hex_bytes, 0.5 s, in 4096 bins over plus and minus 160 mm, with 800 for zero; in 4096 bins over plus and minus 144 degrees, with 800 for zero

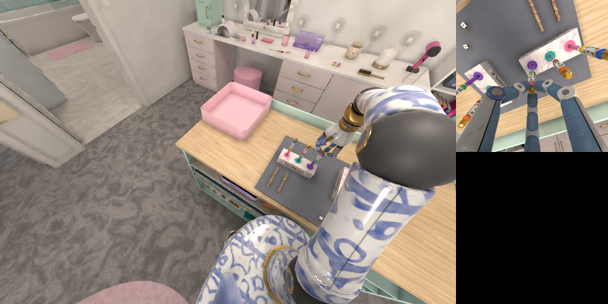R 403 526 358, 0 100 0, 5 0 100, 10, tips 0 -12 147, 11 6 147, -12 8 147. Base. Camera 716, 0 83 56, 100 0 0

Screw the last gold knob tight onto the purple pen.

803803800804809B72FFF8008008008008008007F97F1805800800800
